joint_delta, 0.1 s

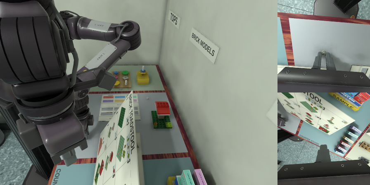R joints 144 25 -134 90 -76 47 76, 516 -201 360, 0 0 -100, 91 -42 0, 0. L joints 92 13 -120 121 -64 -13 47, 281 34 27, 0 0 -100, -52 85 0, 13. Torso joints 717. Base. Camera 699 -300 642, -34 73 -59, 89 45 4

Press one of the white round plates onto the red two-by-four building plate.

R500500500501500500500501 L491498493492506491493500 B500500500
